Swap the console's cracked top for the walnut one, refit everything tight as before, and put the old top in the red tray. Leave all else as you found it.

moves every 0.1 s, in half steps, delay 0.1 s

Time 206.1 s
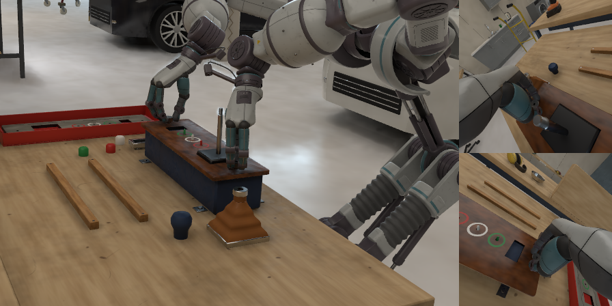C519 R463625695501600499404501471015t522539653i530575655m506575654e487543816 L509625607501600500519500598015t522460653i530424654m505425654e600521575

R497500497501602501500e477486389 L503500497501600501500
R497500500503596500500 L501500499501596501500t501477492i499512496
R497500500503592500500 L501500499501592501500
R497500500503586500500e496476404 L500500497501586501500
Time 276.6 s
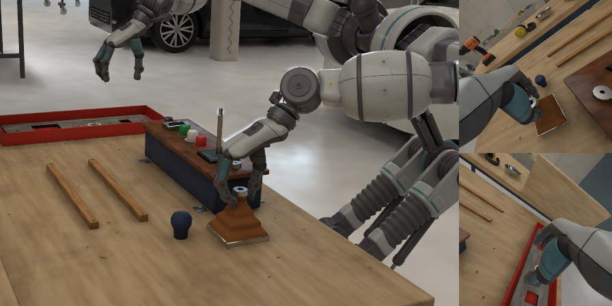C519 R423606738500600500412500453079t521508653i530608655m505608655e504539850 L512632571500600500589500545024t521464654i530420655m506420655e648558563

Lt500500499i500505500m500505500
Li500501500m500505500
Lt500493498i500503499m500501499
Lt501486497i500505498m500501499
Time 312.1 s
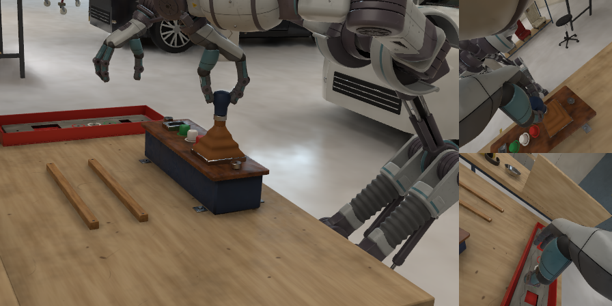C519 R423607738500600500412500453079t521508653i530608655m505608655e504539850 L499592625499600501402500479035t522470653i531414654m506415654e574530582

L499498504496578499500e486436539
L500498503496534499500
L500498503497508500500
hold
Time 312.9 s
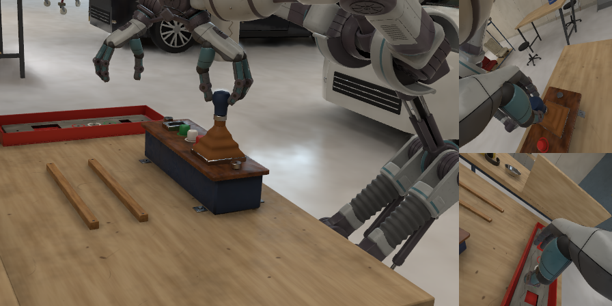C519 R423606738500600500412500453079t521508653i530608655m505608655e504539850 L499592625500600500403500523037t522471653i531413655m506414654e571519589

hold
Lt500500499i500499500m500499500
L499500501500498500500t500501500i500499500m500498500
L500500500500470500500t500505500i500495500m500494500
L503500500500428500500t499506500i499493500m500493500
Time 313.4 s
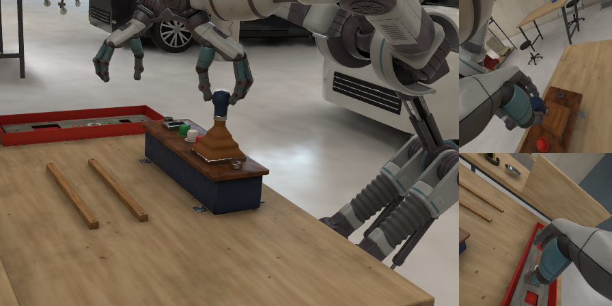C519 R423606738500600500412500453079t521508653i530608655m505608655e504539850 L499592626500600500402500519042t522473653i531411655m506412654e571520589

L501500499500402500500t499504500i499494500
L500500497501396501500i499498500
L501500499501394501500i500501500
L503498500501394501500
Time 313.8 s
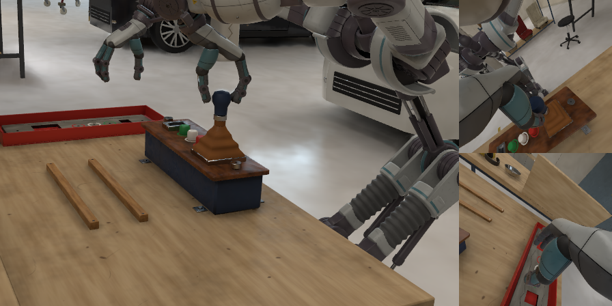C519 R423607738500600500412500453079t521508653i530608655m505608655e504539850 L499592626500600499414500450053t521478653i530405655m506406655e578521584

L503498500503394503500i500501500
L503498500503394503500
L503498500503394503500
L501500499503394503500
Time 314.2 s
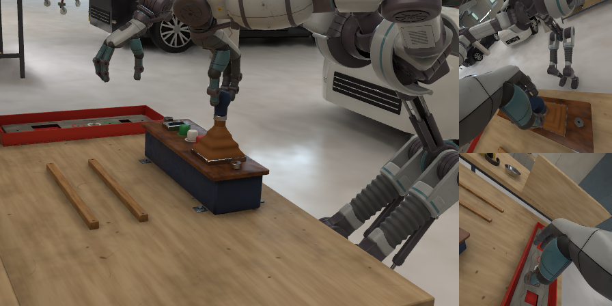C519 R423606738500600500412500453079t521508653i530608655m505608655e504539850 L500592626501600498476499403052t521478653i530406655m506406655e597522576

L501500499503398503500
L501498501502402504500e600486486
L500498503502406504500
L500496503502414504500
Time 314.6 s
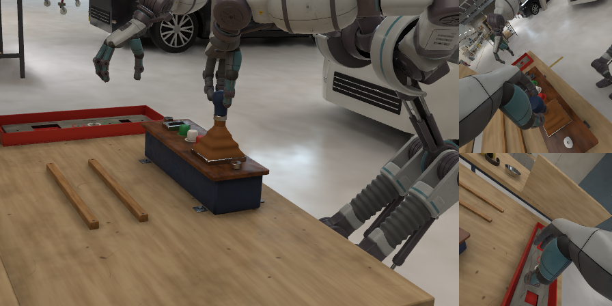C519 R423606738500600500412500453079t521508653i530608655m505608655e504539850 L500592626502600499542498409052t521478653i530406655m506406655e613520573

L501498501502420504500
L500500500500430503500e539412544
L499498501500438503500
L500498503497442503500
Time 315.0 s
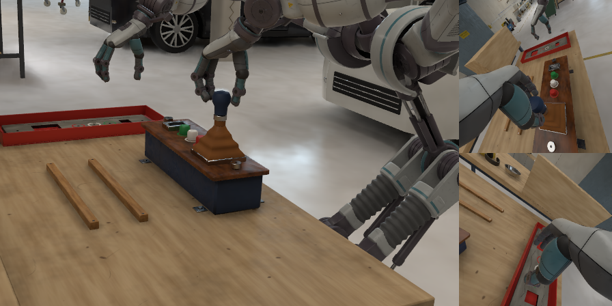C519 R423606738500600500412500453079t521508653i530608655m505608655e504539850 L499592626501600501589499454052t521478653i530406655m506406655e625501582

L501498501497446503500e492386588
L500498500499448501500e485402587
L501500499499450501500e475408594
L501500499499452501500e471418593
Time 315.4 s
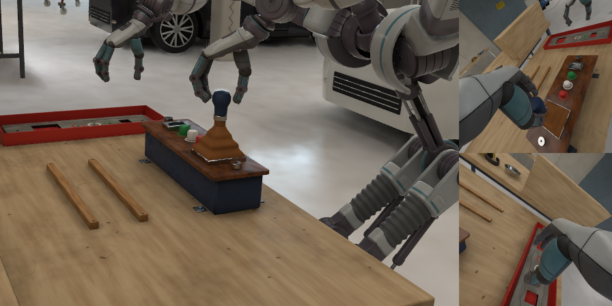C519 R423606738500600500412500453079t521508653i530608655m505608655e504539850 L499592626500600500600500493052t521478653i530406655m506406655e621479601

L500498500499452501500e473442573
L500500503499446499500e476474538
L499500501500440500500e479500505
L497500497499436501500e474516484
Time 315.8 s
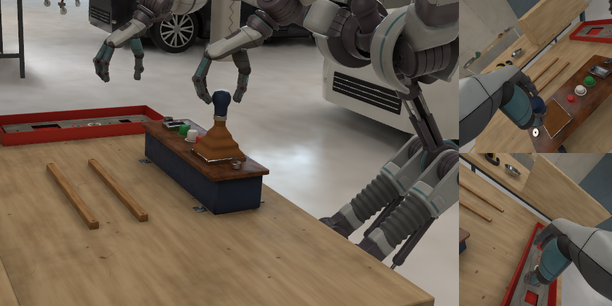C519 R423607738500600500412500453079t521508653i530608655m505608655e504539850 L500592627501600500596499526052t521478653i530406655m506406655e618472610

L497500497499428501500e459526476
L497502500500414500500e437538471
L497500503499404499500e417548469
L499502501499398499500e401560469
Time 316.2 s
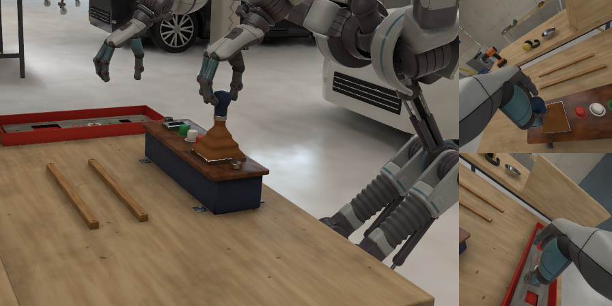C519 R423606738500600500412500453079t521508653i530608655m505608655e504539850 L499592626499600501561500579052t521478653i530406655m506406655e604481603

L499502501499396499500e394574467
L499502499500396497500e395588466
L501504499503394497500e404582477
L501504499503394497500e418548506
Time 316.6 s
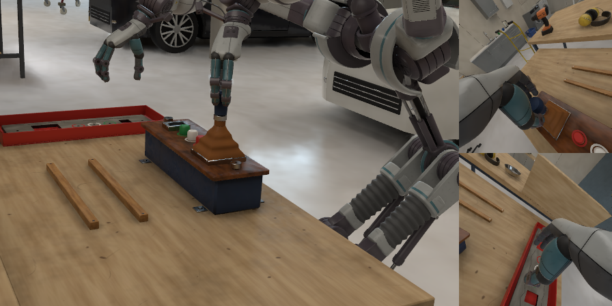C519 R423607738500600500412500453079t521508653i530608655m505608655e504539850 L499591626499600500487500599052t521478653i530406655m506406655e584497596

L501502501500412497500
L502498504500452497500
L500496503500486497500
L503500500
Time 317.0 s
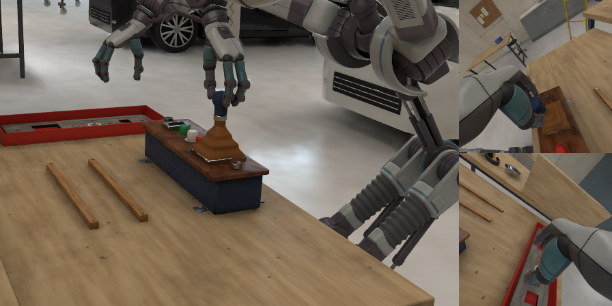C519 R423607738500600500412500453079t521508653i530608655m505608655e504539850 L499592626499600500440500580052t521478653i530406655m506406655e576499600

hold
Lt500497500i500503500m500503500
L497500500500504500500t500495500i500505500m500505500
L500500500500506500500i500505500m500505500
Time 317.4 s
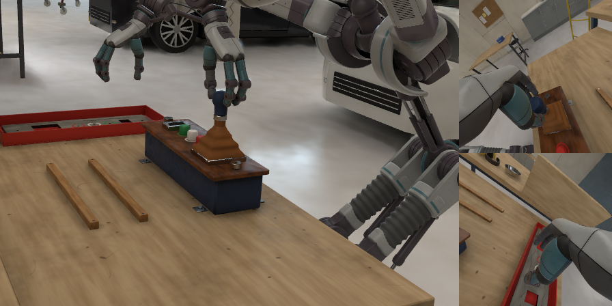C519 R423606738500600500412500453079t521508653i530608655m505608655e504539850 L499592626500600500440500580049t521477653i530408655m506407655e576499600

Lt500496500i500505500m500505500
L500500500500502500500t500497500i500505500m500505500
Lt500501500i500505500m500505500
Lt500501500i500501500m500501500
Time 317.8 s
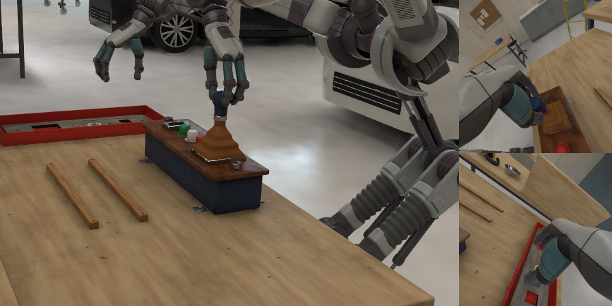C519 R423606738500600500412500453079t521508653i530608655m505608655e504539850 L499592626500600500442500582040t521474653i530413655m506414655e576499600

L500500500500502500500t500492499i500505499m500502499
L499500501500518500500t501482497i500511497m500505498e509504490
L499500501500558500500t502475494i500516496m500508497
L501500501500592500500
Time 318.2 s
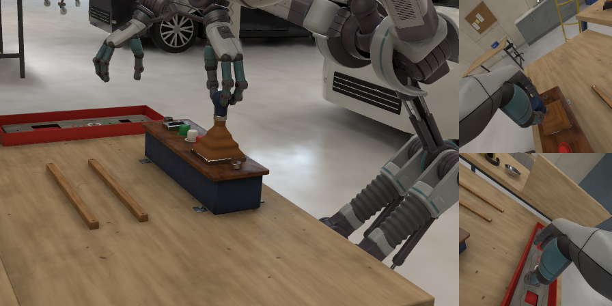C519 R423607738500600500412500453079t521508653i530608655m505608655e504539850 L499592626500600500460500592036t521471653i530414655m505414654e579499597

L501500501500604500500t503476494i499517495m501510497e574516449
L501500501500604500500
L501500501500604500500
L501500501501604501500e605560428
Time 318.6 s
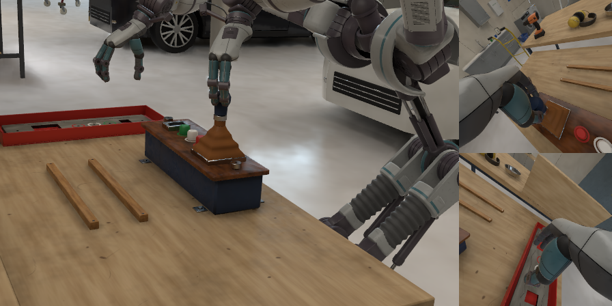C519 R423606738500600500412500453079t521508653i530608655m505608655e504539850 L499592626501600499537500593036t521471653i530415654m506415654e597504586

L503500500501602501500
L503500500501598501500
L503500500501590501500e589564454
L503500500501584501500
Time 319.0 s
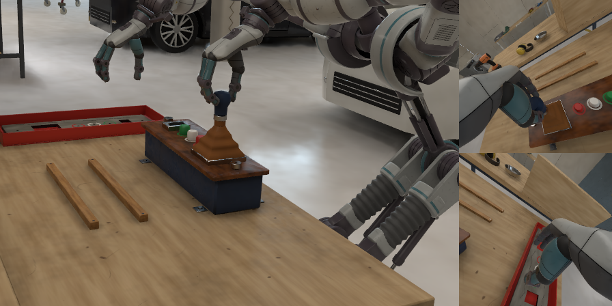C519 R423606738500600500412500453079t521508653i530608655m505608655e504539850 L499592626501600499590500544036t522471653i530415654m506415654e617518573

L501500499503578500500
L501500499503572500500
L501500499503570500500
L501500499503568500500e514542485
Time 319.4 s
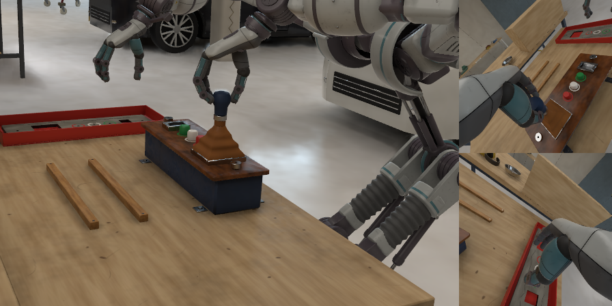C519 R423606738500600500412500453079t521508653i530608655m505608655e504539850 L499592626500600499599500489036t522471653i530415654m506415654e626528569

L501500499503568500500
L501500499503568500500
L500500500501568499500
L499500499501570499500
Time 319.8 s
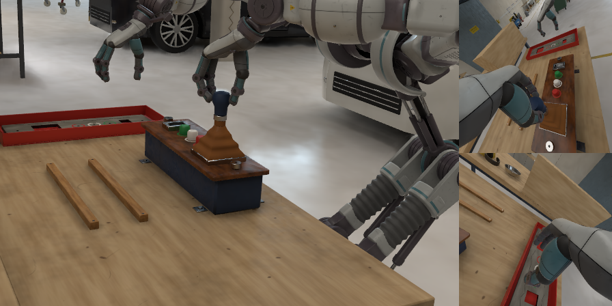C519 R423606738500600500412500453079t521508653i530608655m505608655e504539850 L500592626499600499581500441036t522471653i530415654m506415654e624533567

L499500499503572497500
L499500499501576496500e441512502
L499500499500584497500
L499500499500592497500
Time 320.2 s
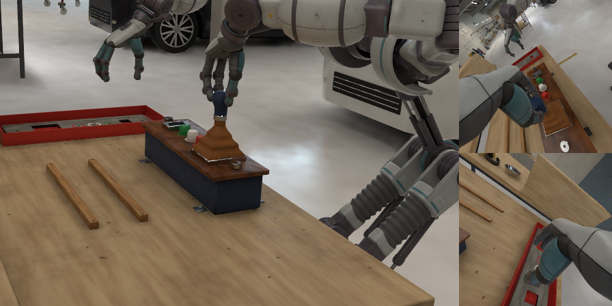C519 R423606738500600500412500453079t521508653i530608655m505608655e504539850 L500592626499600499535500406036t522471653i530415654m506415654e612536567

L499500499500598497500
L499500499498602496500t500476494i500517496
L497500500498606496500
L497500500498606496500
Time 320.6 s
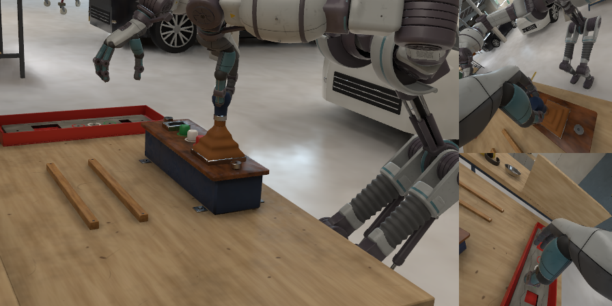C519 R423606738500600500412500453079t521508653i530608655m505608655e504539850 L500592626498600500470500405036t522471653i530415654m506415654e597535571

L497500500497604497500
L497500500496604496500
L496500502496606496500
L496500502496606499500e447464543
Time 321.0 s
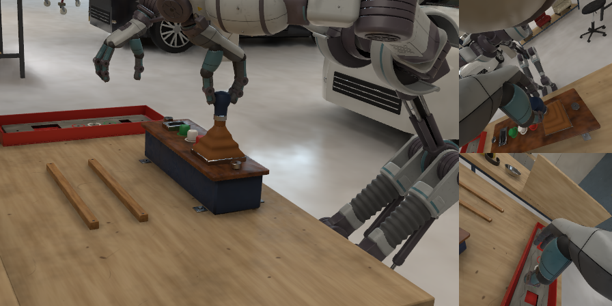C519 R423606738500600500412500453079t521508653i530608655m505608655e504539850 L500592625499600501411500455036t522471653i531415655m506415654e578532580

L497500503496606499500e468428549
L497500503496588499500e481428545
L497498503496548499500
hold
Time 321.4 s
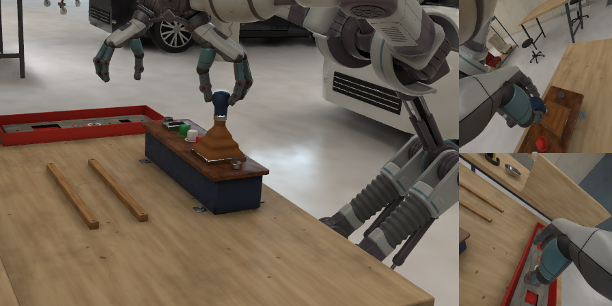C519 R423606738500600500412500453079t521508653i530608655m505608655e504539850 L499592625500600500403500524036t522471653i531415655m506415654e571520589

hold
hold
L499498501500496500500t501485497i499510498m500505499
L499500501500494500500t500497500i500502500m500501500
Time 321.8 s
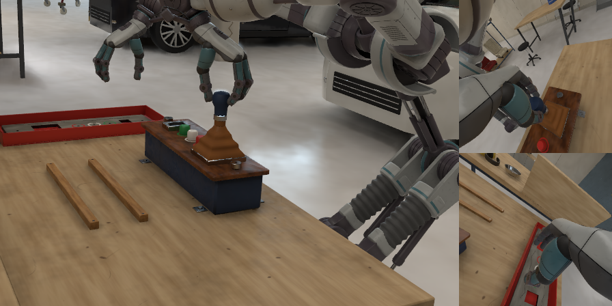C519 R423606738500600500412500453079t521508653i530608655m505608655e504539850 L499592625500600500403500524036t521471653i531415655m506415654e571520589

Lt500501500i500499500m500500499
L500500503500496500500m500500499
Lt500501500m500499500
L499500501500490500500i500499500
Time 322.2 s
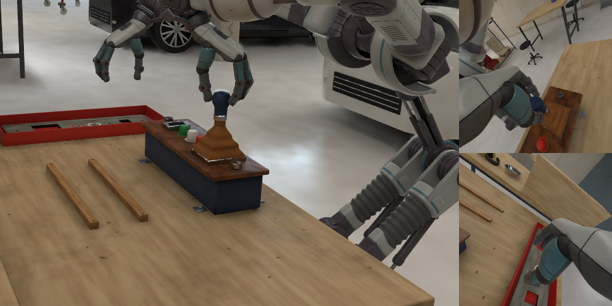C519 R423606738500600500412500453079t521508653i530608655m505608655e504539850 L499592625500600500402500521040t521473653i531413655m505413654e571520589

L500500500500454500500t500504500i500496500m500496500
L501500499500416500500t500506500i499492500m500493500
L501500499500398500500t500504500i499492499
L501500499501394501500i499497500
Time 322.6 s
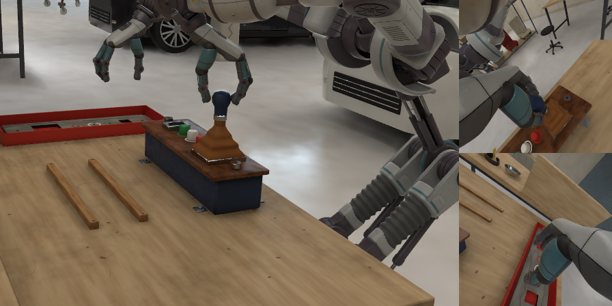C519 R423607738500600500412500453079t521508653i530608655m505608655e504539850 L499592626500600499405500470052t521478653i530405655m505407655e574521587

L503500497501394501500
L504498498501394501500i500502500
L503498500503394503500
L503498500503394503500
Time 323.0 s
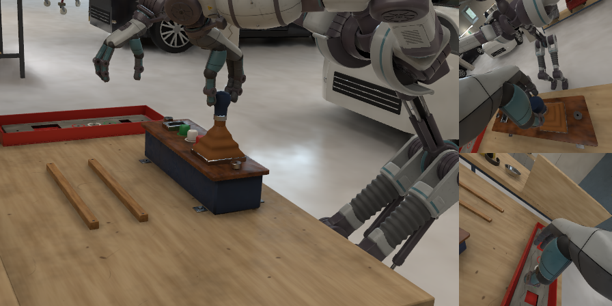C519 R423607738500600500412500453079t521508653i530608655m505608655e504539850 L499592626500600498455498411052t521478653i530406655m505406655e589522579

L503500500504394501500
L501500501503394503500e606498470
L501498501503398503500
L501496501502402504500
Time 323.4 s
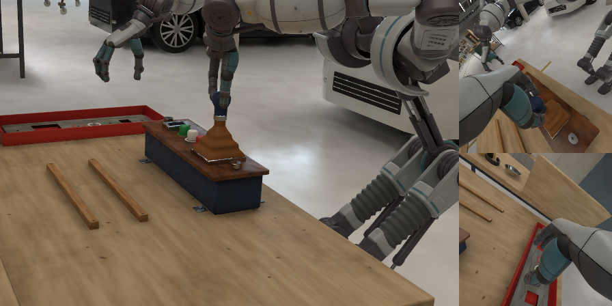C519 R423606738500600500412500453079t521508653i530608655m505608655e504539850 L500592626501600498523498403052t521478653i530406655m505406655e605522574

L501500501502410504500
L501500501502418504500e566454514
L500500500502424504500
L499498501500432503500
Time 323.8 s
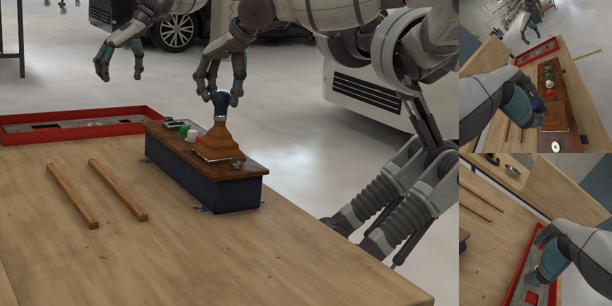C519 R423606738500600500412500453079t521508653i530608655m505608655e504539850 L500592626501600500582499442052t521478653i530406655m505406655e623511576

L500498503500442503500e511390567
L500498500499446501500e500382582
L501498499499446501500e491392587
L501500499499448501500e482404587
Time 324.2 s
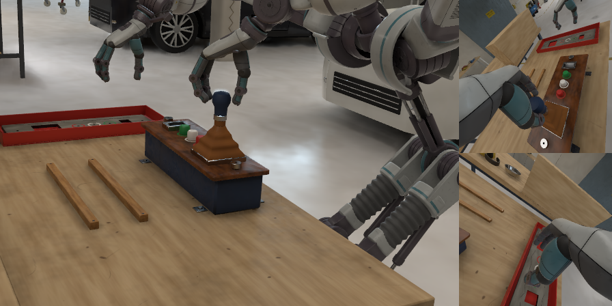C519 R423607738500600500412500453079t521508653i530608655m505608655e504539850 L499592626501600500598500481052t521478653i530406655m505406655e624488591

L500500500499450501500e477414587
L500500500500452500500e475432577
L500500500500452500500e478458550
L500500500497444500500e479488516
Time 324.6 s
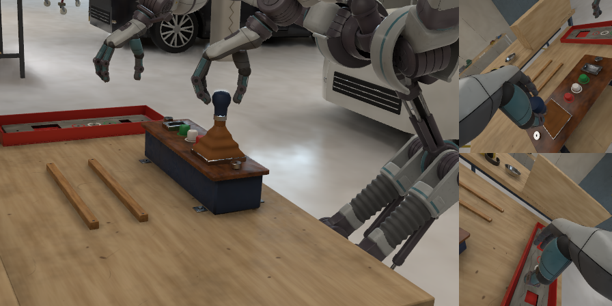C519 R423606738500600500412500453079t521508653i530608655m505608655e504539850 L499592626500600501598500518052t521478653i530406655m505406655e619475606

L499500499497436500500e474512490
L499500499499432501500e467524477
L497502500500420500500e445534474
L497502500500404500500e420546472
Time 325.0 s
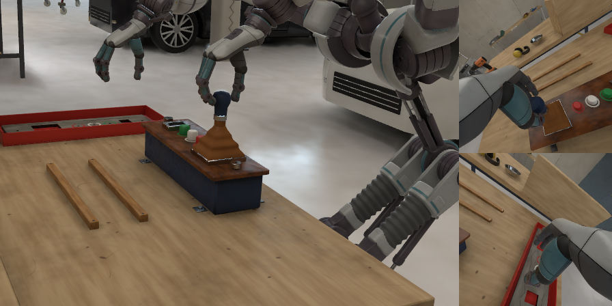C519 R423606738500600500412500453079t521508653i530608655m505608655e504539850 L499592626500600501575500566052t521478653i530406655m505406655e612479602

L497502500500396500500e403556473
L496502502499396499500e391568473
L499502501500396497500e390582472
L500502500500394497500e399570488
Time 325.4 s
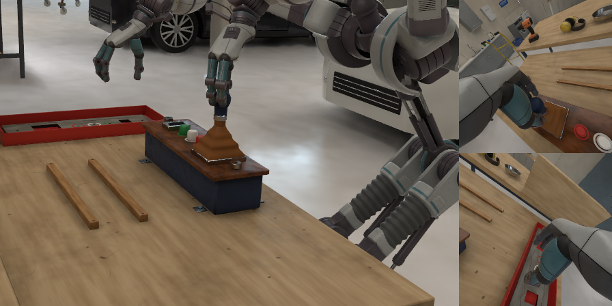C519 R423607738500600500412500453079t521508653i530608655m505608655e504539850 L499592626498600500507500600052t521478653i530406655m505406655e591494596

L501504499501394496500
L501502501501398496500e428510534
L503498503500430497500
L501500501
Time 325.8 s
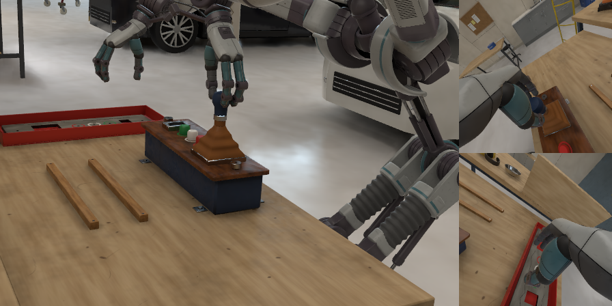C519 R423607738500600500412500453079t521508653i530608655m505608655e504539850 L499592626499600500442500581052t521478653i530406655m505406655e577498600

hold
L501500499501500499500
Lt500498500i500501500m500501500
L500500500500502500500t500495500i500504500m500505500
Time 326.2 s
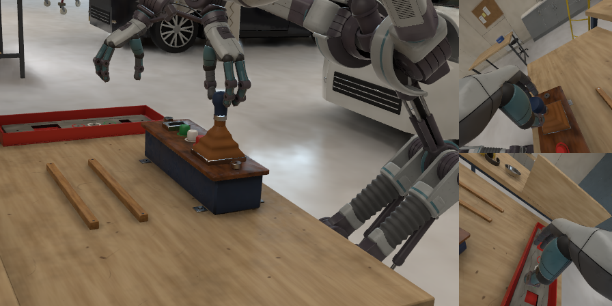C519 R423606738500600500412500453079t521508653i530608655m505608655e504539850 L499592626500600500440500580052t521478653i530406655m505406655e576498600

L500500500500506500500t500495500i500505500
Lt500495500i500505500m500505500
L500500500500502500500t500495500i500505500m500505500
Lt500500499i500505500m500505500
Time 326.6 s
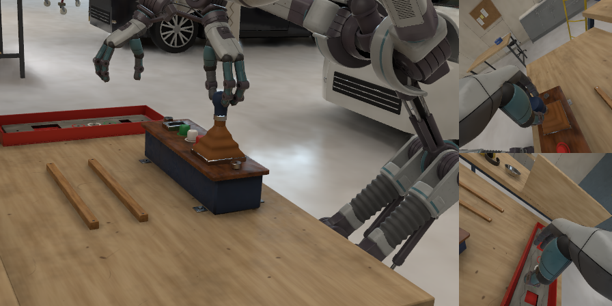C519 R423606738500600500412500453079t521508653i530608655m505608655e504539850 L499592626500600500442500582041t521473654i530412655m506413655e576498600

L500500500500502500500t500501500i499500500m500505500
Lt501492499i500504499m500502499
Lt501481496i500510497m500503498
L500500503500502500500t502477495i500513497m501505498
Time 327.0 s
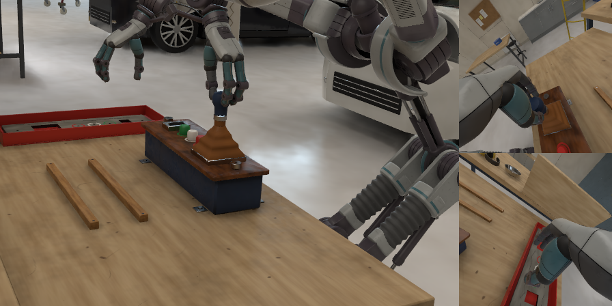C519 R423606738500600500412500453079t521508653i530608655m505608655e504539850 L499592626500600500443500582038t521472653i530413654m505414654e577498600

L500500500500504500500t501481496i500511498
L500500500500536500500
L500500500500578500500i499512497e545504468
L501500501500600500500t502479495i499514497m500507498
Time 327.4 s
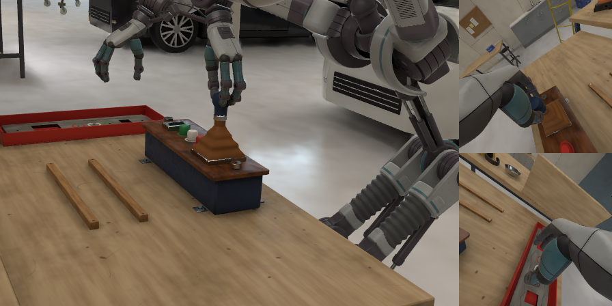C519 R423607738500600500412500453079t521508653i530608655m505608655e504539850 L499592626500600500469500595037t521471653i530413655m506414654e581498597

L503500500500604500500t502477494i499515496
L501500501500604500500t502475494i500516496m500508498e594534434
L501500501500604500500
L501500499501604501500
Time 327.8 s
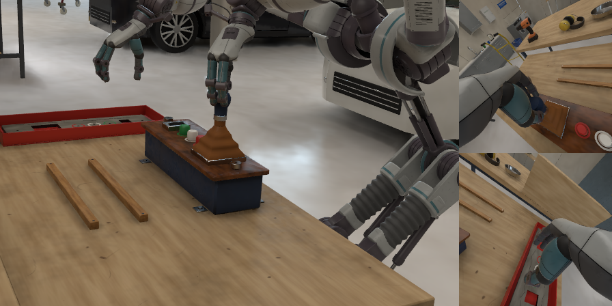C519 R423607738500600500412500453079t521508653i530608655m505608655e504539850 L499592626501600499546500589036t522471653i530413654m505415655e600504584

L501500499501602501500i499516496m501507497
L501500499501594501500
L501500499501586501500
L501500499503580500500
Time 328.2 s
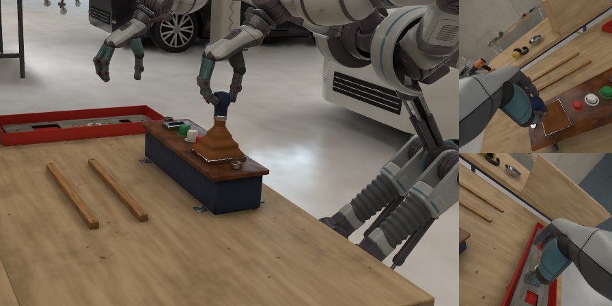C519 R423606738500600500412500453079t521508653i530608655m505608655e504539850 L499592626501600498593500537036t522471653i530413654m506415654e619519573

L500500500503574500500
L499500499503570500500
L499500499503568500500
L500500500503566500500
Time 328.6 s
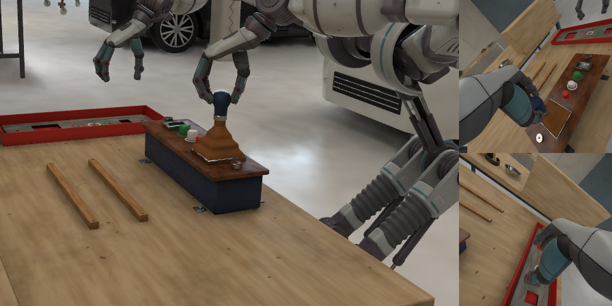C519 R423606738500600500412500453079t521508653i530608655m505608655e504539850 L500592626500600499599499483036t522471653i530413654m506415654e626528568

L499500499503566500500
L499500499501568499500
L500500500501570499500
L500500500501570499500
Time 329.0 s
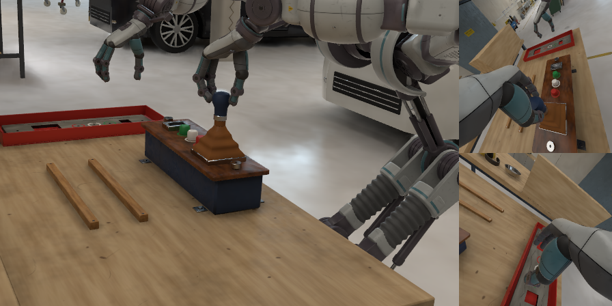C519 R423606738500600500412500453079t521508653i530608655m505608655e504539850 L500592626500600499582500442036t522471653i530413654m506415654e625532567

L499500499501574499500e448514501
L497500500500582497500
L499500501500590497500
L497500500500598497500t500476494
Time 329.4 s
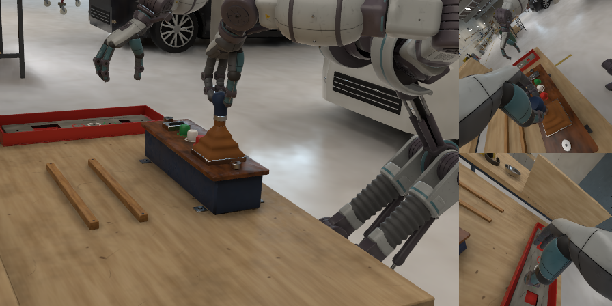C519 R423606738500600500412500453079t521508653i530608655m505608655e504539850 L500592626499600500527500404036t522471653i530413654m506415654e610535568

L497500500500604497500
L499500501497606497500
L499500501497606497500e397494538
L499500501497606497500e403486544
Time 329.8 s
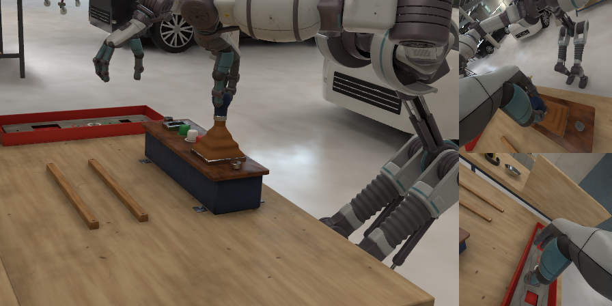C519 R423607738500600500412500453079t521508653i530608655m505608655e504539850 L500592625498600501451500413035t525470653i530413654m506415654e589533574

L499500501496606496500t495477493
L499500501496606496500
L499500501496608496500t490478493
L499498501496608499500e454454544
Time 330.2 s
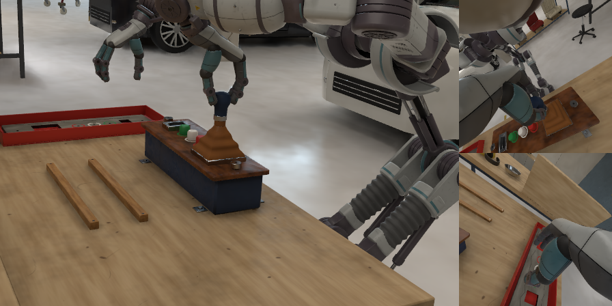C519 R423607738500600500412500453079t521508653i530608655m505608655e504539850 L500593625499600501407500463033t531468653i530413654m505415654e577531581

L496498507496606499500t486480494m501508498e469424551
L496496513494574497500t492481495m501508498e483440539
L499494516494532497500e489472520
hold
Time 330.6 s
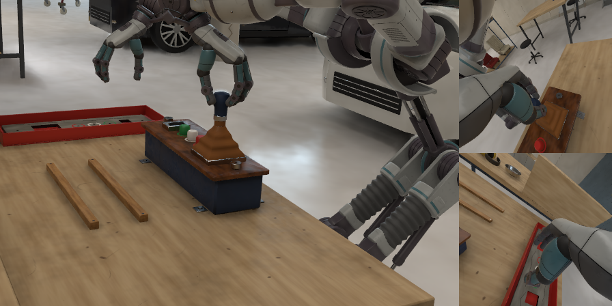C519 R423607738500600500412500453079t521508653i530608655m505608655e504539850 L499593624500600500403500523024t536461652i530419653m505414654e571520588

hold
L499498507t493489497i500509498m501507498
L499500501t496495499i500503499m500503499
Lt500501500i500499500m500499500
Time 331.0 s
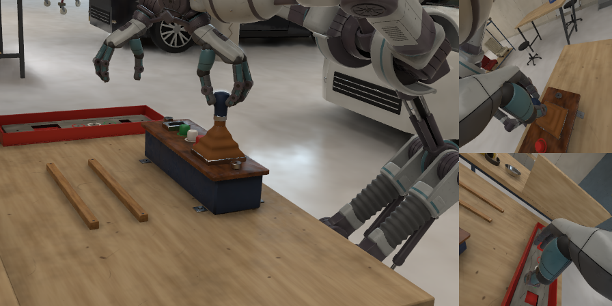C519 R423606738500600500412500453079t521508653i530608655m505608655e504539850 L499593624500600500403500524024t537461652i530419654m505413655e571520589

L499500501
Lt499501500i500499500
Lt498502500m500499500
L500500503500500500500t499503500i500498500m500498500
